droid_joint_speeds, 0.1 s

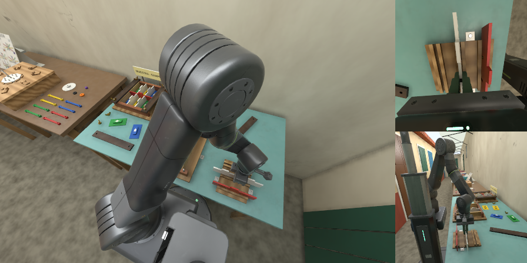R joints 127 44 101 0 35 52, -255 -302 55, 0 0 -100, -1 100 0, 5. Torso joints 501. Base. Head -68 56. Camera -147 -68 710, 21 -52 -83, -93 -37 0

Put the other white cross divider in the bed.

[-0.37, -0.38, 0.26, 0.00, 0.11, -0.16, 1.00, 0.000, 0.000, 0.000, 0.00, 0.00, 0.00]
